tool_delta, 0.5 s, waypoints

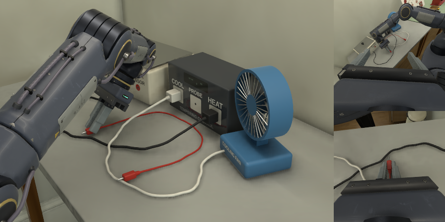R -205 500 901, -54 75 -37, -56 0 83, 13. L -500 136 851, 89 46 -1, -18 34 -92, 110. Camera 1347, -2 46 89, 100 4 0

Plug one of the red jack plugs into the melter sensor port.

R514501478504498495487 L500500500500500500500
